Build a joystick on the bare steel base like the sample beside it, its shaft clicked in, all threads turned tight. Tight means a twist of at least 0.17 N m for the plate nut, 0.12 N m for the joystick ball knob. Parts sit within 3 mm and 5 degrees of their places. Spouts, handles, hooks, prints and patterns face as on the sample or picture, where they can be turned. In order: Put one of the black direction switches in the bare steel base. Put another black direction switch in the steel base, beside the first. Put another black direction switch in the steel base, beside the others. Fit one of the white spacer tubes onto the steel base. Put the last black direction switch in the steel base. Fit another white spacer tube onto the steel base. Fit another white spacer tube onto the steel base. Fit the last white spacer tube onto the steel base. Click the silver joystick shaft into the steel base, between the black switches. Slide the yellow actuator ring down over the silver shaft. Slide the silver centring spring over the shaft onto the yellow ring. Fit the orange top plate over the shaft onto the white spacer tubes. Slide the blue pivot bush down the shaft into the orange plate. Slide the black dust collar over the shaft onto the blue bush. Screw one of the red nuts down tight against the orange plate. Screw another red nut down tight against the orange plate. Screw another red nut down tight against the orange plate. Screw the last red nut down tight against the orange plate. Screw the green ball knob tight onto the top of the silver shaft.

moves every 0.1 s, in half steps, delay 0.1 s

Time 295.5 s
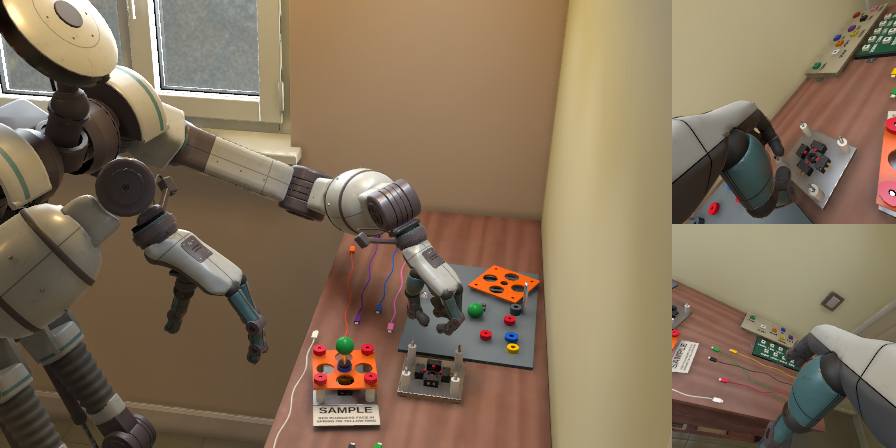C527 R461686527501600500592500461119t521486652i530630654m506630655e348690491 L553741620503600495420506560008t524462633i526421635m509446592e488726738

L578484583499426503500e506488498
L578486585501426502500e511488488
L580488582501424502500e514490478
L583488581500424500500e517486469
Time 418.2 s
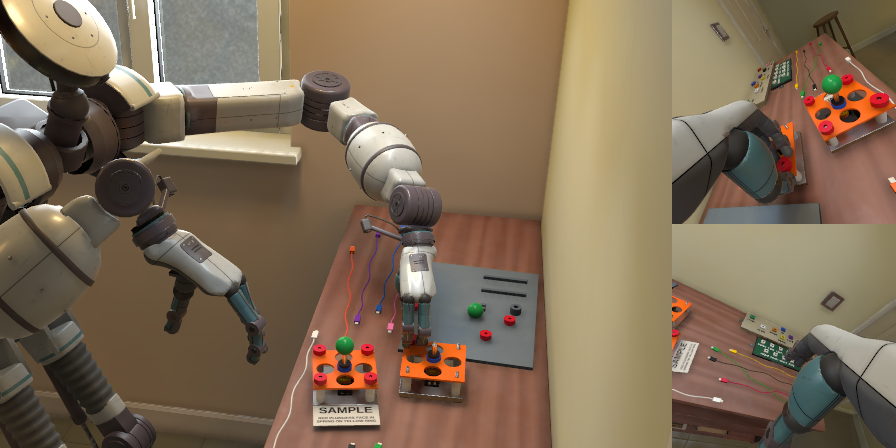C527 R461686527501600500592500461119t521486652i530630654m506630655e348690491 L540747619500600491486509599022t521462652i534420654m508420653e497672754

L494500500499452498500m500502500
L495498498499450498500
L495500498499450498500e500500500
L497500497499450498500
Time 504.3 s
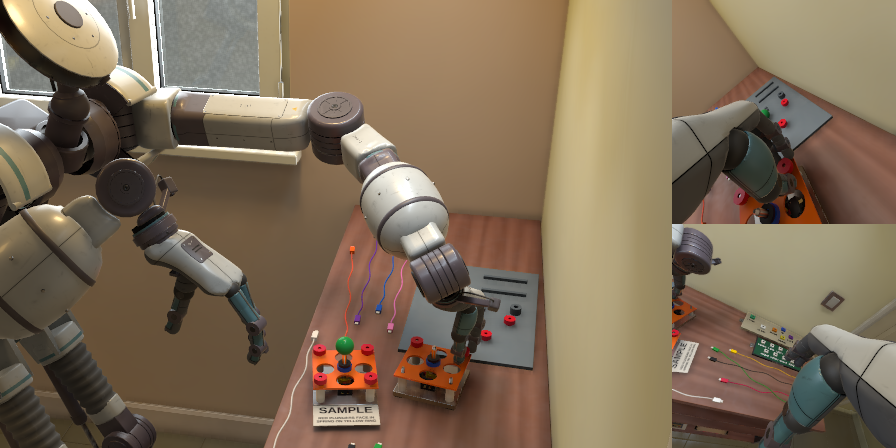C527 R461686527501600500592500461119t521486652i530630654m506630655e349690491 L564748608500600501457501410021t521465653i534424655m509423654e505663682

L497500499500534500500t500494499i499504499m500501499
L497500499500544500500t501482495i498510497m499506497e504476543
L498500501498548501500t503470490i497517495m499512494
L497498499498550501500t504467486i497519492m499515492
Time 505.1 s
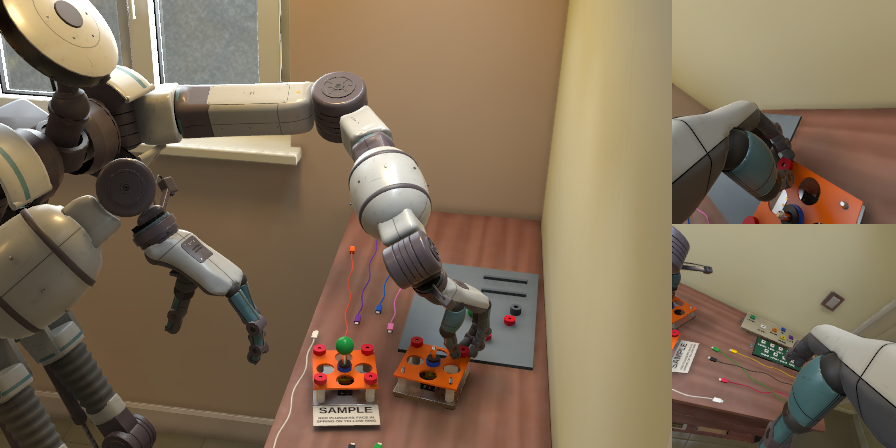C527 R461686527501600500592500461119t521486652i530630654m506630655e348690491 L563748608500600501414501449011t521458652i535427654m509426653e507658697

L501498502498550501500t504477492i496514495m500511495e500488555
L501498502498550501500t503481494i496512496m500509496
L499498503498548501500t503484495i497511497m500508497
L501500502500548500500t502486496i498510497m500506497
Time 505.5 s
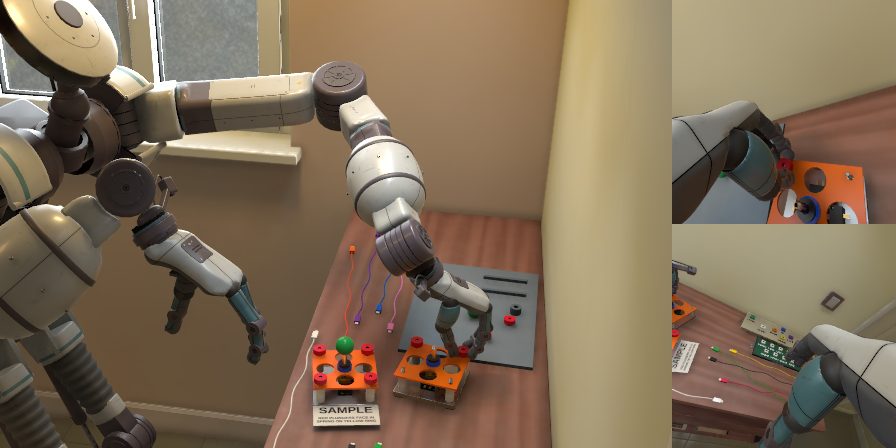C527 R461686527501600500592500461119t521486652i530630654m506630655e348690491 L563748608500600500402500482012t521459652i534426655m509427654e507655708

L500500500500550500500t502485495i498512496m500507497e497496546
L500500500498550501500t502483495
L501500502498546501500t502481494i497512496m500509496
L501500502498528501500t502487497i497509497m500506498
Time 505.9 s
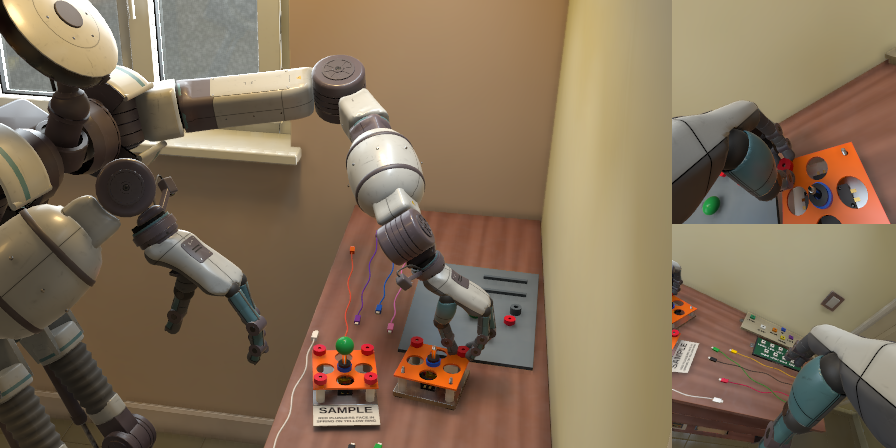C527 R461686527501600500592500461119t521486652i530630654m506630655e348690491 L563748608501600500401501516012t521459652i535427655m509426654e506655717

Lt502486496i497510497
hold
hold
Lt501488496i498509496m500505497
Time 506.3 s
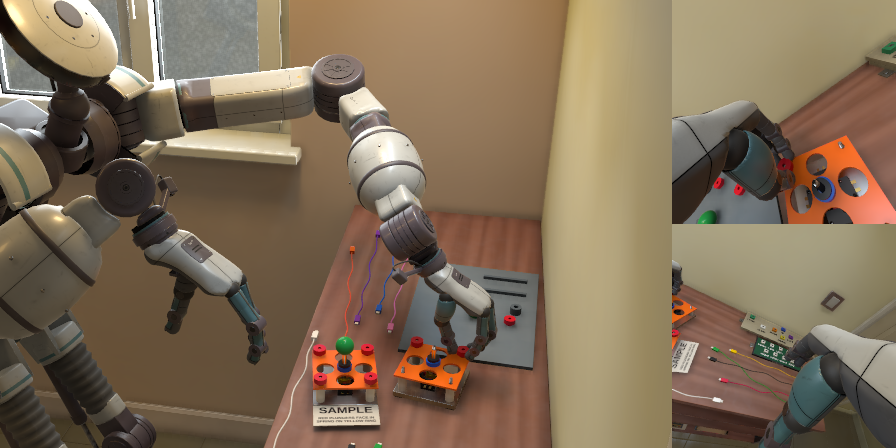C527 R461686527501600500592500461119t521486652i530630654m506630655e348690491 L563748608501600499403501525013t522460653i534426655m509426654e506655721

L500500500i498509497
L500500500500504500500t501490497i498508497m500504498
L500498500500514500500t501492498i499507498m500503499e498492507
L501498502500528500500
L501498502500546500500
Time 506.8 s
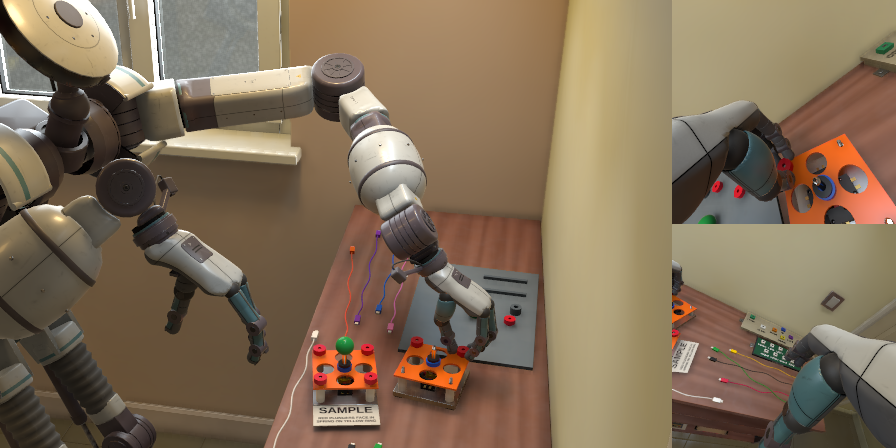C527 R461686527501600500592500461119t521486652i530630654m506630655e348690491 L563748608501600500405501530014t521460653i534426655m509426654e506655722

L501498504501560502500
L501498502501564502500t501490497e494500532
L501498502498562501500t501489497i498508497m500504498
L503498501498558501500
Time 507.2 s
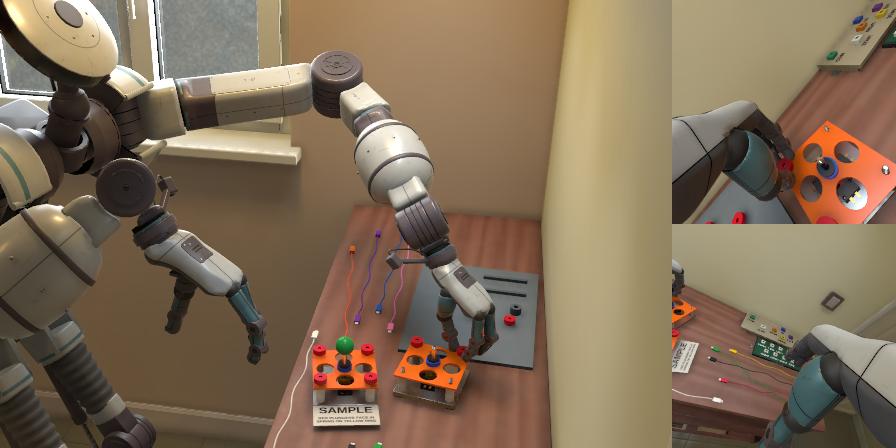C527 R461686527501600500592500461119t521486652i530630654m506630655e348690491 L563748608500600500424500565013t522460652i535426655m509426654e505655728

L503498501498556501500
L503498501498556501500i498509497
L503498501499556503500t501488497m499505498e501560510
L503498501501556502500
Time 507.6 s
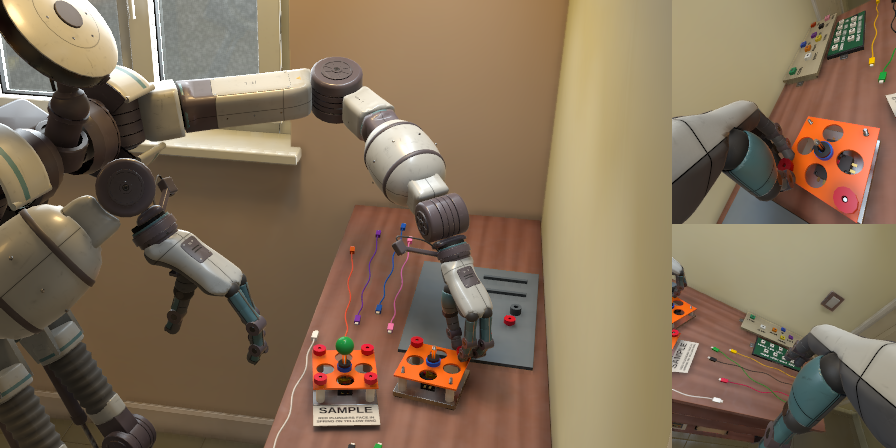C527 R461686527501600500592500461119t521486652i530630654m506630655e348690491 L564748609500600499455501589013t522460652i535426655m509426654e505659731

L503498501501558502500
L503498501498560501500m500504498
L503498501498560501500
L503500501498552501500t501490497
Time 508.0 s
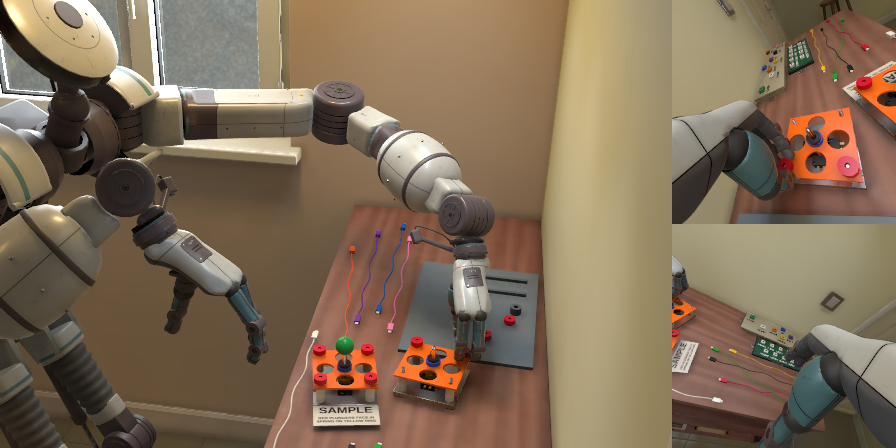C527 R461686527501600500592499461119t521486652i530630654m506630655e349690491 L564747609500600499493501600013t522460653i535426655m508426654e505672729

L503500501501542502500t500491498i498508498m500504499
L500498500501518502500t500496499i499504499m500502500e502504480
L500498500501490502500t499500500i500501500m499500500
L499498503498462501500t500501500i500499500m500499500
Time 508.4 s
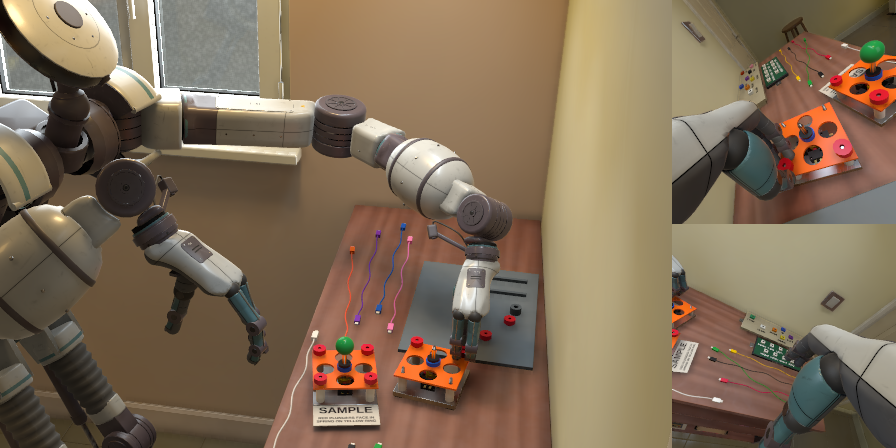C527 R461686527501600500592500461119t521486652i530630654m506630655e349690491 L564747609499600498515502599014t522460653i535426655m508426654e506678723

L499498503496444499500
L499496503497438499500t501500500i500498500m500499500e492450545
L499496498502440499500t500502499i500498499m500498499
L499498498503442501500t500505500i499494499m500494499
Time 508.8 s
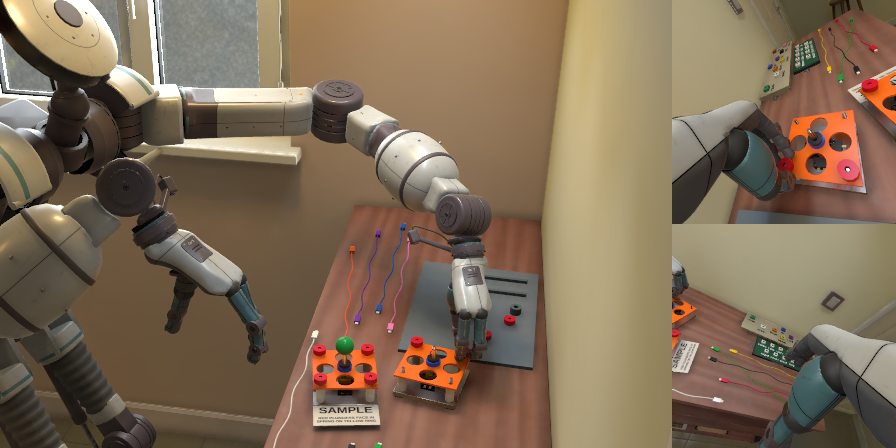C527 R461686527501600500592500461119t521486652i530630654m506630655e348690491 L564747609500600497478502597017t522461653i535423655m508424654e505672731

L497502499502442499500t500505500i499493499m501493500
L497502499500442500500t500504501i499495500m501495501
L497500499500442500500t500501500i499499500
L497502499502442499500
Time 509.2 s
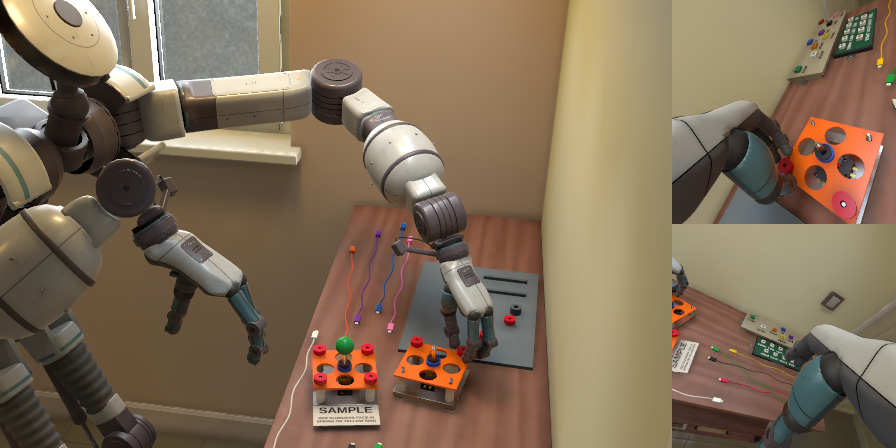C527 R461686527501600500592500461119t521486652i530630654m506630655e348690491 L564747609499600499441501581029t522466653i534417654m509418654e504660732

L497500499502436499500
L499500498501432497500
L499500498501424497500
L497502499502418499500e510500439
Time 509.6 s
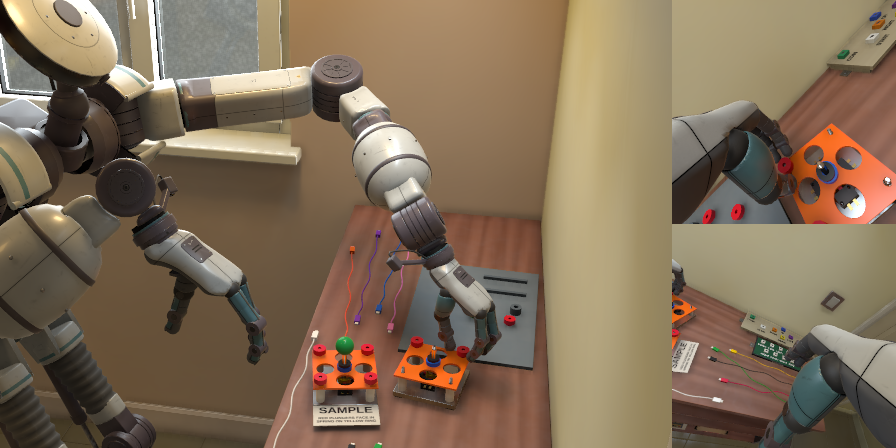C527 R461686527501600500592500461119t521486652i530630654m506630655e348690491 L563747609500600499412500548028t522466653i533418654m509418654e505657728

L497500497502410499500
L499500496502406499500e510500408
L498500494504406499500
L499500496504406501500e503510395
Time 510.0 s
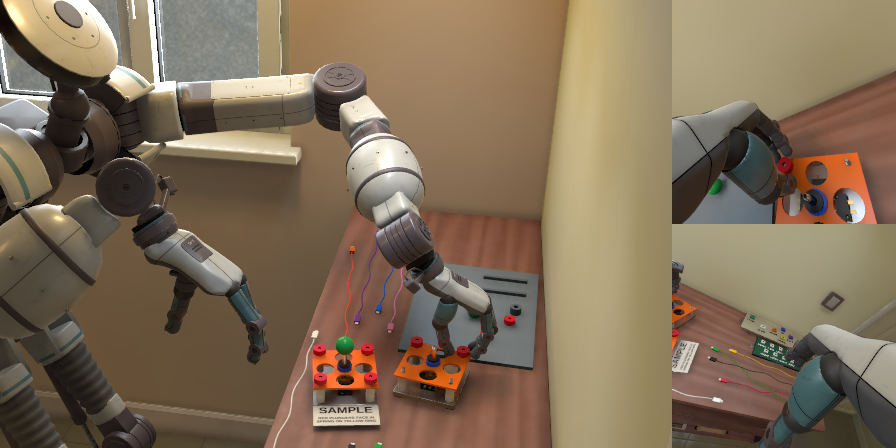C527 R461686527501600500592500461119t521486652i530630654m506630655e349690491 L563748608500600498401500488028t522466653i533418654m509418654e507658715

L499500496504404501500
L499500498504404501500e496524391
L499502498504410501500
L499502498503418501500t500499500i500501500m500502500
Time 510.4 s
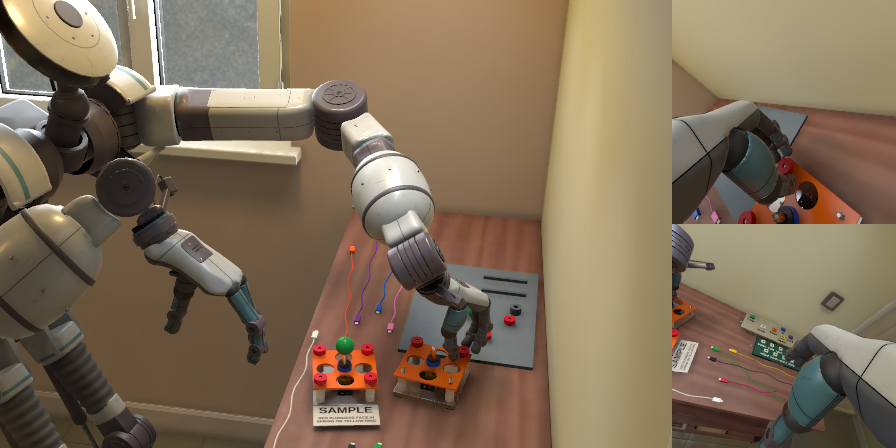C527 R461686527500600500592500461119t521486652i530630654m506630655e349690491 L564748608500600500429500430028t522466653i533418654m509418654e507661696

L499504498503436501500i500501500m500501500e489526427
L498504501503456501500t500492499i500503500m500504499
L498502501503476501500t500499500i500502500m500501500
Lt500495499i500503499m500503499
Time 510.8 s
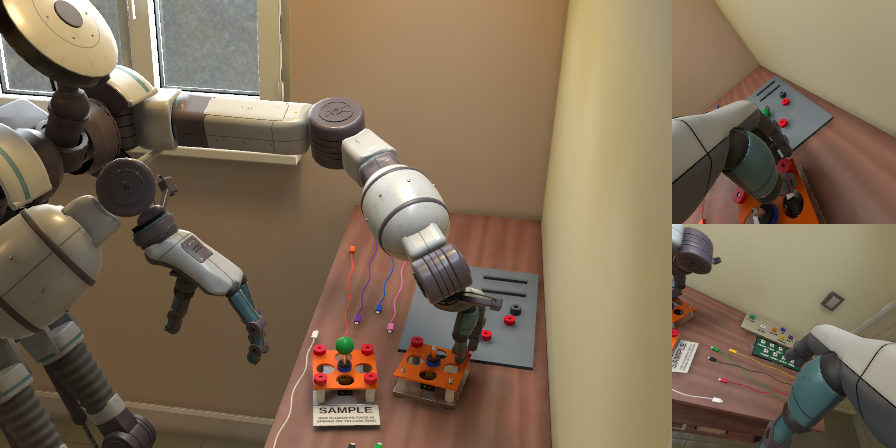C527 R461686527501600500592500461119t521486652i530630654m506630655e348690491 L564748608500600501462501407022t522463653i533420654m509420654e505666682

Lt501491497i500505498m500505498
Lt499502501i500499500m500499500
Lt499504501i500497501m500498501
L500500500500508500500t500495499i499502500m500502500
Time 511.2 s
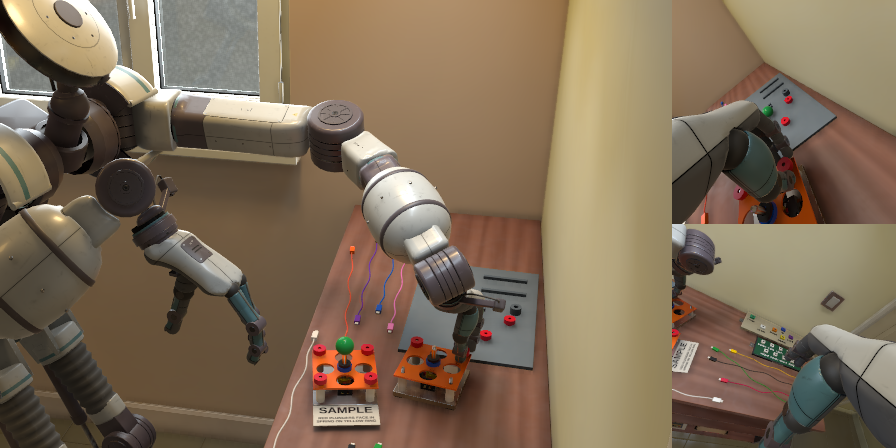C527 R461686527501600500592500461119t521486652i530630654m506630655e348690491 L564748608499600501464501407019t522461652i533421654m509422653e505667681

L500498500500520500500t502480494i499509498m499510497
L497498499500540500500t504468487i498516494m499516493
L498496501500560500500t503468487i498515495e508472561
L499496503498578501500t503468487i498517494m499515493
